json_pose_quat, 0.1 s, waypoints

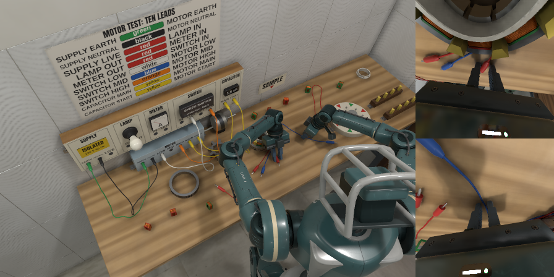R 591 -75 14, 16 20 -97, -78 63 0, 14. L 472 74 17, -44 -15 -89, 32 -95 0, 20. Base. Camera -273 408 1288, 56 -2 -83, -4 -100 -1
{"right": {"position": [0.591, -0.075, 0.014], "rotation": [0.114, -0.429, 0.894, 0.055], "gripper": 0.014}, "left": {"position": [0.472, 0.074, 0.017], "rotation": [0.039, 0.959, 0.156, -0.234], "gripper": 0.020}, "base": [0.000, 0.000, 0.000]}

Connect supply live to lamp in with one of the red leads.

{"right": {"rotation": [0.112, -0.429, 0.895, 0.055], "gripper": 0.013}, "left": {"position": [0.469, 0.074, 0.014]}}
